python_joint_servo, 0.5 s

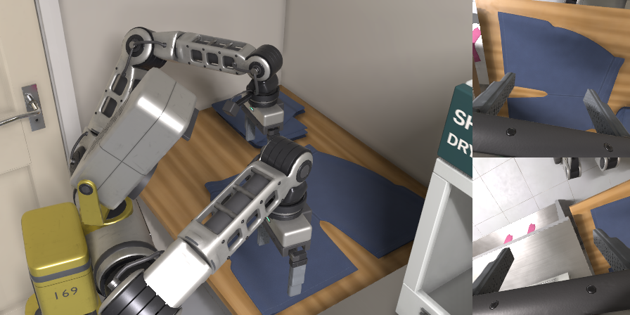R joints 12 139 22 102 -32 105 -154, 271 -300 1188, 0 0 -100, 0 100 0, 110. L joints 149 14 -122 80 -33 93 -127, 399 62 1148, 0 0 -100, -5 100 0, 95. Torso joints 321. Base. Camera -50 -894 1900, 30 74 -60, 93 -37 1
right.servo_j([0.206, 2.435, 0.390, 1.787, -0.555, 1.835, -2.688])
right.gripper.move(0.110)
left.servo_j([2.609, 0.240, -2.124, 1.388, -0.573, 1.628, -2.216])
left.gripper.move(0.095)
torso.move(0.321)
base.move(0.000, 0.000, 0.000)

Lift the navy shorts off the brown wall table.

right.servo_j([0.207, 2.435, 0.390, 1.786, -0.556, 1.836, -2.688])
left.servo_j([2.571, 0.613, -2.137, 1.713, -0.798, 1.591, -2.148])
left.gripper.move(0.082)
